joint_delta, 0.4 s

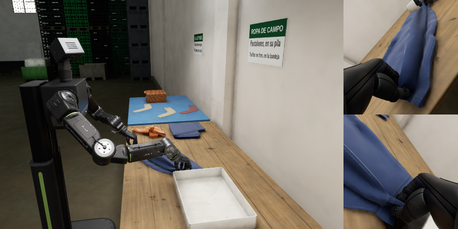R joints 41 34 -41 68 60 -50 -19, 629 -236 831, 4 2 -100, 85 53 4, 1, tips 13 23 104, 18 37 103, 3 37 104, -10 38 102, -23 71 92. L joints 8 48 -51 131 3 -66 53, 378 129 829, 9 -3 -100, -96 27 -9, 0, tips 14 -31 105, 18 -43 106, 4 -42 106, -10 -39 102, -23 -40 91. Torso joints 756. Base. Camera 407 -1359 1470, 15 95 -28, 99 -16 -1

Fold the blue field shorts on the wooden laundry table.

R503496497494497498500499t503529488i497485492m501492496r500500500l500501500 L500496499496500494501500t504466482i497521489m500510494r500500500l500500500
